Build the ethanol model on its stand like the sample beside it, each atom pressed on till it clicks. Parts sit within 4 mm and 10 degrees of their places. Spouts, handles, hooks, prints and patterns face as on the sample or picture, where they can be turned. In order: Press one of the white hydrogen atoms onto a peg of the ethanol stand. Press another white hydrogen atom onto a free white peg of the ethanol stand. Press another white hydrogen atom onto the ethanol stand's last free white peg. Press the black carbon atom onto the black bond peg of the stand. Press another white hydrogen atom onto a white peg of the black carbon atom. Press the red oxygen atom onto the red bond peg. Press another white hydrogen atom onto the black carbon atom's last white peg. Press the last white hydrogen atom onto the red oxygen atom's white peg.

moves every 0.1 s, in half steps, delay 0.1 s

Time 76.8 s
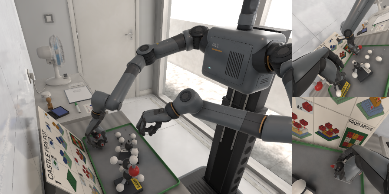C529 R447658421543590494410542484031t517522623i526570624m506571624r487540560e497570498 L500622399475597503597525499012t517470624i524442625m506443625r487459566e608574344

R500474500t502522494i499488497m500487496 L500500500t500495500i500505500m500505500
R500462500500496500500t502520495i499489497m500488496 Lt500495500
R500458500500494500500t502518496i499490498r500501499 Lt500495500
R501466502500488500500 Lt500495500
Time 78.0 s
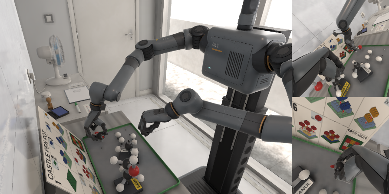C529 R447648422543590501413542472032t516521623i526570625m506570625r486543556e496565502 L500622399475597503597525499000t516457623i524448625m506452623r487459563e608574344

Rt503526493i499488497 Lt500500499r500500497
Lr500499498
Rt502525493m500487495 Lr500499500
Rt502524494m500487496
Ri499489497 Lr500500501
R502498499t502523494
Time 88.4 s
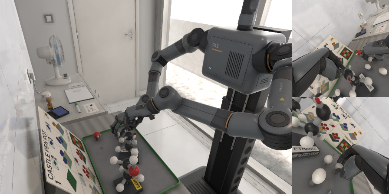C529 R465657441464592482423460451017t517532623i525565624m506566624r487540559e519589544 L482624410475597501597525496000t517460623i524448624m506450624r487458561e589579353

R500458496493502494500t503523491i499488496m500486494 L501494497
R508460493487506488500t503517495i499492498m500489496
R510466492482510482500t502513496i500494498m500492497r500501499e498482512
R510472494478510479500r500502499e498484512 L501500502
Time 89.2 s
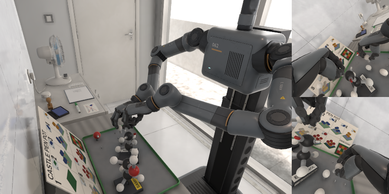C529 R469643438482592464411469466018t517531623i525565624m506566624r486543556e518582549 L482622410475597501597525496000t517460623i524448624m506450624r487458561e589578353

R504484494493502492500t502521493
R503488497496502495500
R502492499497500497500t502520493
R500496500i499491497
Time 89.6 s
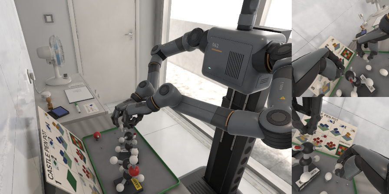C529 R470640437486591460409472468018t517531623i525565624m506565624r486543556e518581550 L482622410475597501597525496000t517460623i524448624m506450624r487458561e589578353

R500498500
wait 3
Rt502521492m500489495
Lt501498500i500502500
R502496495497502497500 L503494501498504501500t500511503i501489503m500486504r500501501
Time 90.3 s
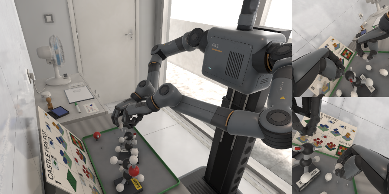C529 R470640437487590459409473468018t517531623i525565624m506565624r486543556e518580550 L482622410475597501597525496000t517460623i524448624m506450624r487458561e589578353

R502490488491502493500 L503488501494508502500t500535503i503464503m500466505r500501503
R502482484486504486500t502523492i499489497m500487495 L503490501489514505500t500550499i505449499m500449501r500501505
R502478484482506482500 L501494502486520508500t500542496m500461498
R500476485476508477500t502524492 L502498504484524509500i502477495m500474496
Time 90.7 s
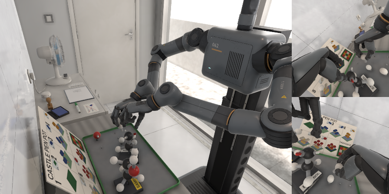C529 R470638434491588454407476471018t517531623i525565624m506565624r486543556e518581550 L482620410473596498596526489054t517488626i527417628m506419629r487460564e589576352

R497478488475508476500t502523492e502494506 L500502504483528511500
R498480490475508476500e502494506 L500504504481528512500
R497480493475510476500t502520493i499490497m500488495e504498505 L499504503480526515500
R498484494474510474500t502519493i499491497 L499506503482526514500
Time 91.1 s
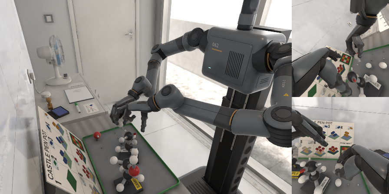C529 R470632431504579439403489480017t517531623i525565624m506566624r486543556e518580551 L482620411465593491589531467096t517512622i529394624m506394625r487460566e590574350

R498486494474510474500t502518494m500489496 L500506504482524514500
R500488494477510475500 L500502504483520516500
R499490492477512475500 L501502502486516514500
R501494491478510479500 L500500500491510510500
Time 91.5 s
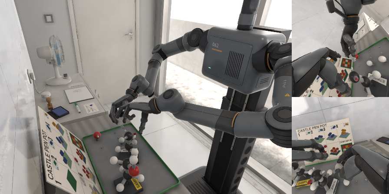C529 R470628429513565425401506487018t517531623i525565624m506566624r486543556e520581552 L481621412453587486578534447096t517512622i529394623m506394625r487460566e591574350

R503496490482508482500 L500500500494506507500
R507500491488506486500 L501500502495504504500
R507502491492506490500
R508502488
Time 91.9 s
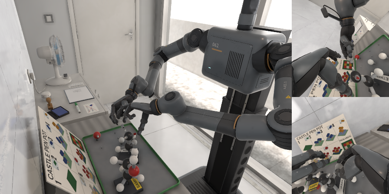C529 R471627427517552416402519492018t517531623i525565624m506566624r486543556e522584552 L481621412447583484573535441096t517512622i529394623m506394625r487460566e592575350

R507504491 L500498500
R504502494500500500500
hold
hold
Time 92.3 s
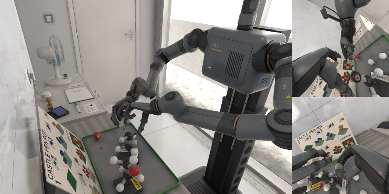C529 R472627425517550415402521493018t517531623i525565624m506566624r486543556e523587550 L481621412447583483573535441096t517512622i529394623m506394625r487460566e592575350

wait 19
R502498499
R505498496498502501500
R506500493
R507504491
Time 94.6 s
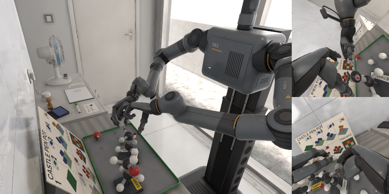C529 R473627425516550415402521493018t517531623i525565624m506566624r486543556e524588550 L481621412447583483573535441096t517512622i529394623m506394625r487460566e592575350

R505504491
R505504491
R504502494e494498496
R504502494e495498498
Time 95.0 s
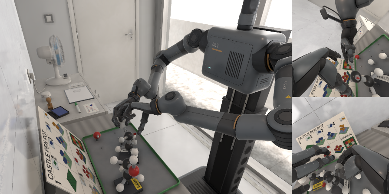C529 R474628423516550415402521494018t517531623i525565624m506566624r486543556e524590549 L481621412447583483573535441096t517512622i529394623m506394625r487460566e592575350

Re499500498
R502500499
hold
hold
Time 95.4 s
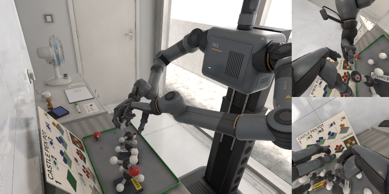C529 R474628422516550415402521494018t517531623i525565624m506566624r486543556e524590548 L481621412447583483573535441096t517512622i529394623m506394625r487460566e592575350

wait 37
Rt502512497i500494499m500492497
Rt500503499i500499499m500498499
Rt500499500i500501500m500501500
Rt500499500i500502500m500502500
Rt500499500i500502500m500502500
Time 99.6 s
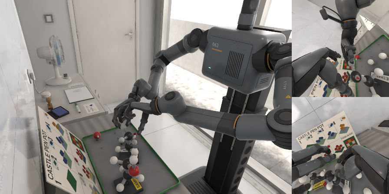C529 R474628422516550415402521494020t517529623i525566624m506566624r486543556e524590549 L481621412447583483573535441096t517512622i529394623m506394625r487460566e592575350

Rt500498500i500502500m500502500
Rt500492500i501507500m500507500r500499503
Rm500506500r500498506
Ri500504500m500503500r500498507
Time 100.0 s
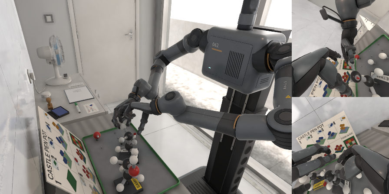C529 R474628422516550415402521494027t517526623i526569624m506570624r486543556e524590549 L481621412447583483573535441096t517512622i529394623m506394625r487460566e592575350

Rr500498507
R500496504r500499505
R498488516
R494482528503500501500t500496500i500504500m500504500
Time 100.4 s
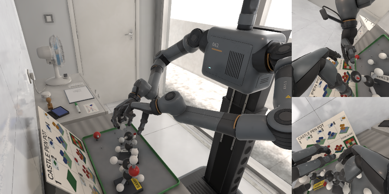C529 R474628423516550415402521494036t517521623i526573624m506573624r487540565e524589549 L481621412447583483573535441096t517512622i529394623m506394625r487460566e592575350

R493480531509496505500t500493500i501507500m500507500r500500501
R491482525515492511500
R487488516521488515500
R488496507526484517500 L500502500498502501500
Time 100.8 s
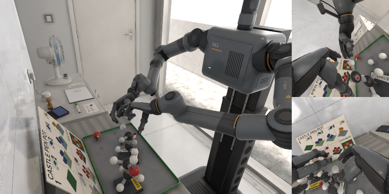C529 R473624429516555418402517492047t517515623i526579624m506579625r487540566e522582553 L481621412447583483573535441096t517512622i529394623m506394625r487460566e592575350

R486500502530484520500 L500502500496506502500
R483502500530484520500 L503504501494512502500
R483504500529482518500 L509508507490518506500
R481506501527482519500 L514510514487520510500
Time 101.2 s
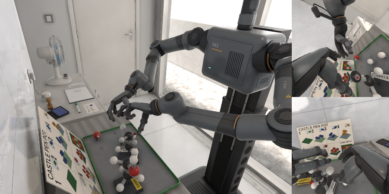C529 R470625430515573433402505483049t517514623i527580624m506580625r487540567e515573551 L481621412445582484569534436096t517512622i529394623m506394625r487460566e592575349

R481508501527482519500e471470477 L518514518486520512500
R479510502526482517500e474474478 L517516521487516512500
R477510501526480517500e478482479 L511516517490510508500
R475514502527480519500e480484478 L505516511494506507500
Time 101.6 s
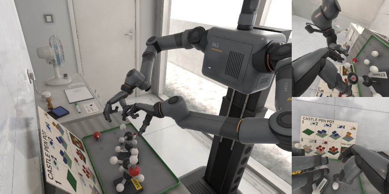C529 R466628430511587452405496469049t517514623i527580624m506580625r487540567e510567547 L485624416437576484557531424096t517512622i529394623m506394625r487460566e595578349

R474516504525480520500e482486477 L498512505
R474516504525478518500e485492478 L496508500
R471518503525478518500e485492478 L496504500
R468520506525478520500 L498502501498500501500
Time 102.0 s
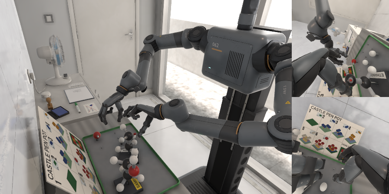C529 R460632432504595471412489453049t517514623i527580624m506580625r487540567e506564542 L484627417434573484554531422096t517512622i529394623m506394625r487460566e596581351

R464522508523476521500
R463524509523476519500
R461528511523478519500
R460530512521478520500
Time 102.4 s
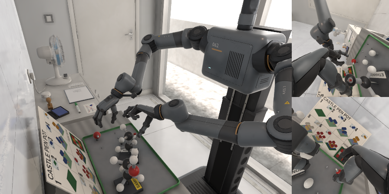C529 R452637434493599488424486437049t517514623i527580624m506580625r487540567e503563537 L484627417434573483554530421096t517512622i529394623m506394625r487460566e595581351

R460534514518478518500
R462534513515480516500
R472530511509486511500
R480522508505492507500
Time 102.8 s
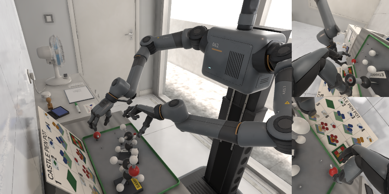C529 R443645436480598499437486424049t517514623i527580624m506580625r487540567e501565533 L484627417434573483554530421096t517512622i529394623m506394625r487460566e595581351

R489516505503496503500
R494510502
hold
hold
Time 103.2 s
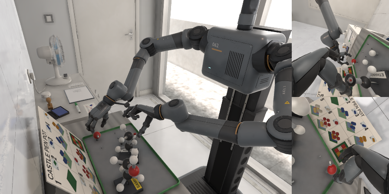C529 R439648437477597501441486421049t517514623i527580624m506580625r487540567e501567531 L484627417434573483554530421096t517512622i529394623m506394625r487460566e595581351

hold
hold
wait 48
R502512495 L494508496502500499500
R504526490501498502500 L487516494
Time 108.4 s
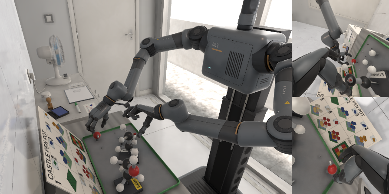C529 R439649437477597501441486421049t517514623i527580624m506580625r487540567e501567531 L484627417434573483554531421096t517512622i529394623m506394625r487460566e595581351

R501534493 L483520496502500499500
R497534497500498500500t500504500i500497500m500497500 L483518496
R494532500t500509500i499492500m500492500 L485518495
R494528500t500512500i499488500m500488500 L487516499
